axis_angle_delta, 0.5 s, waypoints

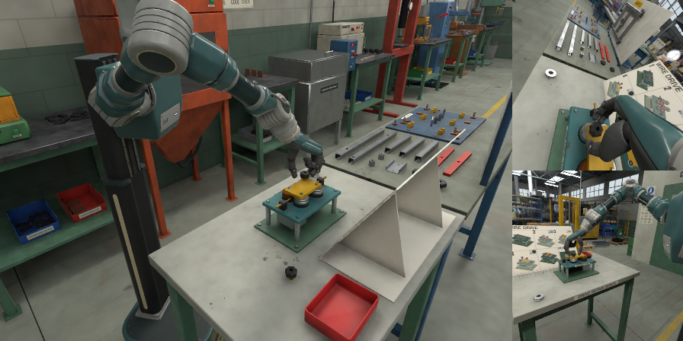R 538 -57 142, -2 1 -100, 85 52 -2, 37, tips 15 21 125, 24 73 126, 7 73 125, -10 40 66, -22 39 60. Base. Camera 584 -860 566, -20 86 -46, 98 21 -3

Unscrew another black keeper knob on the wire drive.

position: 0.3 -0.1 -0.1; rotation: -0.02 0.00 -1.00 56.9; thumb: 0.0 0.0 0.0; index: 0.0 0.1 0.0; middle: 0.0 0.0 0.0; ring: 0.0 0.0 -0.1; little: 0.0 0.0 0.0
base: 0.0 0.0 0.0
